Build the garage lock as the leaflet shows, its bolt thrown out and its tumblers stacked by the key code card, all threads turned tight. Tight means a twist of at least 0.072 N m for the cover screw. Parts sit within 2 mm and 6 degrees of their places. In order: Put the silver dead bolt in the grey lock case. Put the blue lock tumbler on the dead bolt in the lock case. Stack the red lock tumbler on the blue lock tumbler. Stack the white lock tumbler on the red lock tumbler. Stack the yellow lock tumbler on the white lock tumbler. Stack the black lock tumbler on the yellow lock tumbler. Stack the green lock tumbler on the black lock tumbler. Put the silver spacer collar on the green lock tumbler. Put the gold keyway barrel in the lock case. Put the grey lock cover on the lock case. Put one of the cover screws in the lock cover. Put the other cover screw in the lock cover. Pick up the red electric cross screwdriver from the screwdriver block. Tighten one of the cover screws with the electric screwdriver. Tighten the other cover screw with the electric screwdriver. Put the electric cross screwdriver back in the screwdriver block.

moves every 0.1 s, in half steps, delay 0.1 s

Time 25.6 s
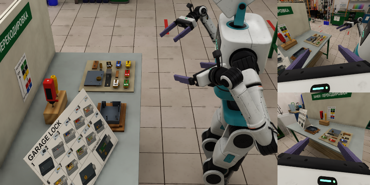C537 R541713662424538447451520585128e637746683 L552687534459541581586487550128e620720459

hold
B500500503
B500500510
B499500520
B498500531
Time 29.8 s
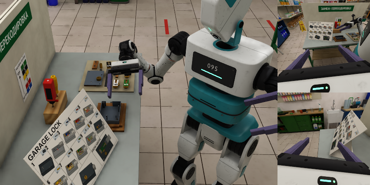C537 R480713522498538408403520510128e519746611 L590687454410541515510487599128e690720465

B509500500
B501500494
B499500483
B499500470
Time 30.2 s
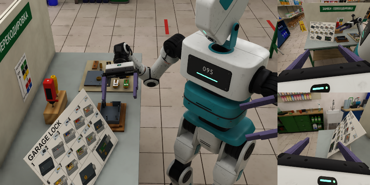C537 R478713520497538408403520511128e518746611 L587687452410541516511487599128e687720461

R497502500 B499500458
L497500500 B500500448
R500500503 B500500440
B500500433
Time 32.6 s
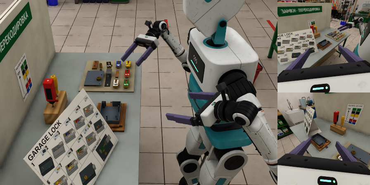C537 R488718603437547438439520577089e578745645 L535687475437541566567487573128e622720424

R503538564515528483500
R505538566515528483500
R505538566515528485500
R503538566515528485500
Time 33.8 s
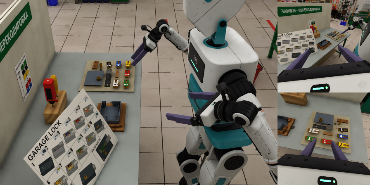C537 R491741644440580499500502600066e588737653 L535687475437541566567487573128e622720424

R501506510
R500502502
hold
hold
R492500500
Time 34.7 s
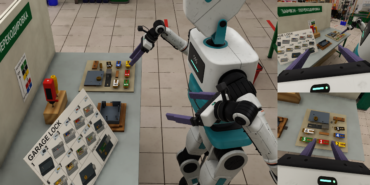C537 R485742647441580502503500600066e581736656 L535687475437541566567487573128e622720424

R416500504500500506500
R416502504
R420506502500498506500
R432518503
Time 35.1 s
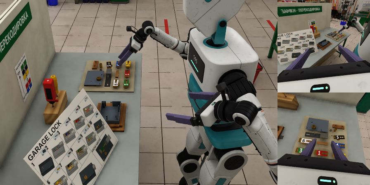C537 R467743648438579502503500600066e568732660 L535687475437541566567487573128e622720424

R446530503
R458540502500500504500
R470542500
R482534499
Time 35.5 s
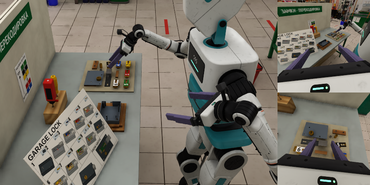C537 R456750649437578501502500600066e564732658 L535687475437541566567487573128e622720424

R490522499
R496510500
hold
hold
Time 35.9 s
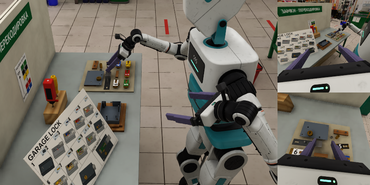C537 R454754649436577501502500600066e565733658 L535687475437541566567487573128e622720424

hold
R498502496
R498504492
R499504490
R499504490
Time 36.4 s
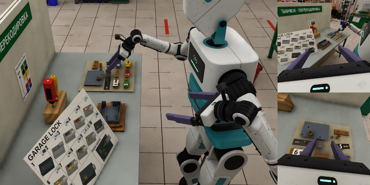C537 R454755648436577501502500600066e564734657 L535687475437541566567487573128e622720424

hold
hold
hold
R500502500
R500506500
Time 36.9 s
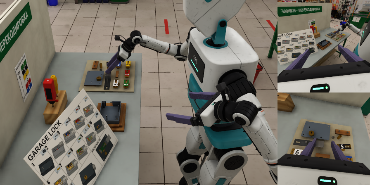C537 R454755647436577501502500600066e564734657 L535687475437541566567487573128e622720424

R502510500
R502512500
R500512500
R500512500
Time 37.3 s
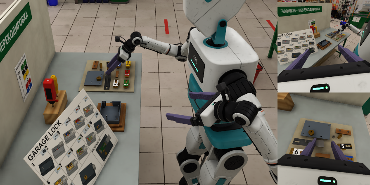C537 R454757647436577501502500600066e565735656 L535687475437541566567487573128e622720424

R500514500500502498500
R500500500500500500500
R500500500500500498500
hold
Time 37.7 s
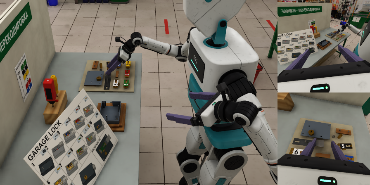C537 R454757646436577501503501600066e565735656 L535687475437541566567487573128e622720424

hold
hold
hold
R500494500
R500490498
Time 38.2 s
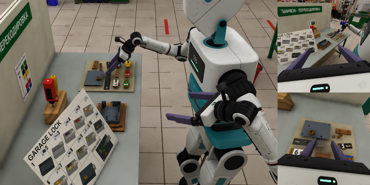C537 R454757646437577501503500600066e565735657 L535687475437541566567487573128e622720424

R498488492
R499490484502498500500
R497496476
R497502474
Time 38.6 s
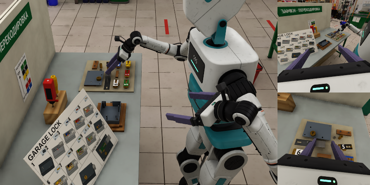C537 R453755643436577502502499600066e563734657 L535687475437541566567487573128e622720424

R499508484
R500510494
hold
R500504500
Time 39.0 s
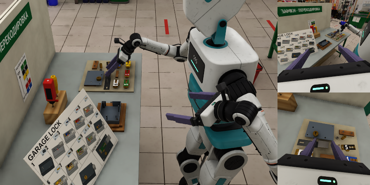C537 R453757641436577502502499600066e563735656 L535687475437541566567487573128e622720424

hold
hold
hold
R502502500
R502506500
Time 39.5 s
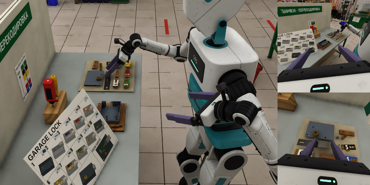C537 R453757641437577502502499600066e563735656 L535687475437541566567487573128e622720424

R500510500
R500512500
R500510500
R500510500
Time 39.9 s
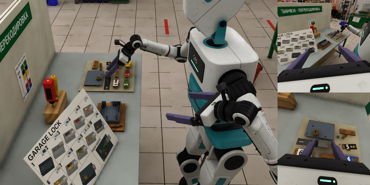C537 R453759641436577502502499600066e564736655 L535687475437541566567487573128e622720424

R500512500
R500512500
R500510500
R500510500
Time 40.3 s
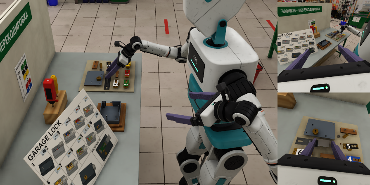C537 R453762641436577502502500600066e565736655 L535687475437541566567487573128e622720424

R500512500
R500512500
R502512500
R502516500
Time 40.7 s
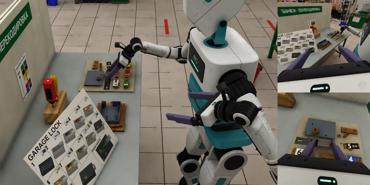C537 R453763641436577501502500600066e566737654 L535687475437541566567487573128e622720424

R500502500
hold
hold
hold
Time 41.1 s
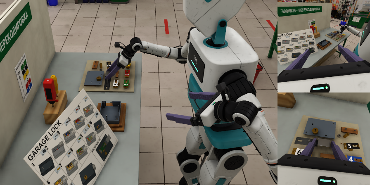C537 R453763641436577501502500600066e565737654 L535687475437541566567487573128e622720424

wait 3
R500500500500500498460
R500500500500500498460
R500500500500500500460
hold
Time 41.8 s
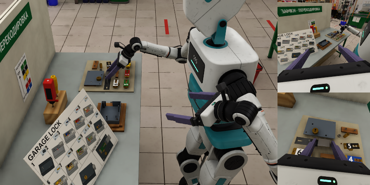C537 R453763641437578501502500600066e565737654 L535687475437541566567487573128e622720424

hold
R500500502500500500460
R500500502500500500490
R500500502500500500490
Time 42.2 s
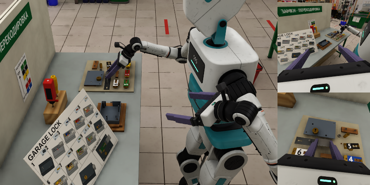C537 R453763641437577501502500600050e565737655 L535687475437541566567487573128e622720424

R500500500500500500490
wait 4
R500492500
R500484500
R500464494
R505448484
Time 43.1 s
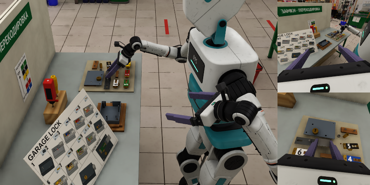C537 R454758640437578501502500600050e564736655 L535687475437541566567487573128e622720424

R510442464
R513446445
R516462427
R516478413
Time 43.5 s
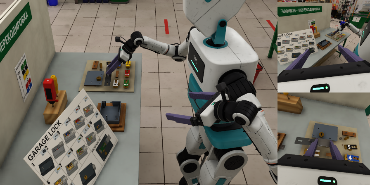C537 R457749627437578502502499600050e558734655 L535687475437541566567487573128e622720424

R517490403
R513494397498500500500e455502478
R511498394e444484491
R509498396e436476491
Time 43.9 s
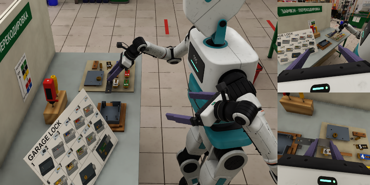C537 R459748607437578502503499600050e548734651 L535687475437541566567487573128e622720424

R507498398e431476480
R505498398498500500500e428478468
R503500402e428478460
R503502406e432476459
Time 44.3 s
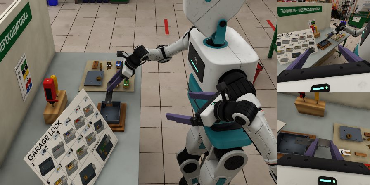C537 R460748585437578503504499600050e531730644 L535687475437541566567487573128e622720424

R502504422e444474465
R501506438e457476472
R502504460e473482483
R501502478e486488491
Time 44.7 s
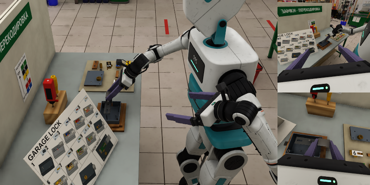C537 R460750571437578503503499600050e521725637 L535687475437541566567487573128e622720424

R501500490e494494498
hold
hold
hold
R500500500
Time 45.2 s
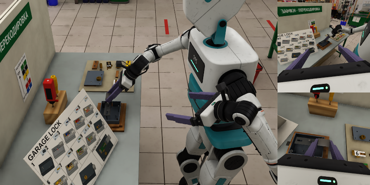C537 R460750570437578502503500600050e520724636 L535687475437541566567487573128e622720424

R498502498e496494502
R498506498e494490504
R500506498e496488506
R502506500498502500500e496488506
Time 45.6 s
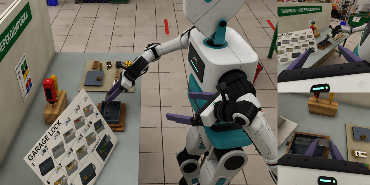C537 R459752569437578502503499600050e519722637 L535687475437541566567487573128e622720424

R500508500e496488508
R500510500e498490508
R500508500e498490506
R502508500e498490506
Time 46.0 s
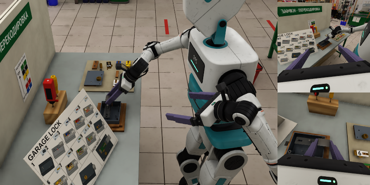C537 R459754570438578503504500600050e519720639 L535687475437541566567487573128e622720424

R502508500e498490506
R502508500e496490506
R500506500e496488506
R500506500e498492504
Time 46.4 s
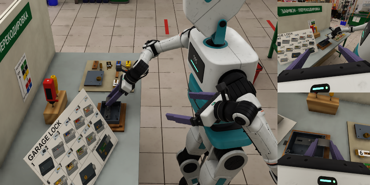C537 R459757569437578502504500600050e518718640 L535687475437541566567487573128e622720424

R502508500
R502510500
R500508500
R500508502
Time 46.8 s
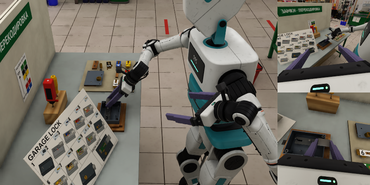C537 R459759570437578502504500600050e518718640 L535687475437541566567487573128e622720424

R502508502
R502508500
R500508502
R500506502
